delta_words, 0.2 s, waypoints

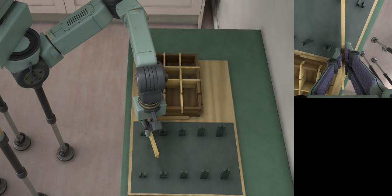R 8 1024 600, 0 100 0, -96 0 -27, 4. Camera 1147, 0 82 57, 100 0 0

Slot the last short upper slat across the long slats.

R right 11 away 23 ccw 10 close 4
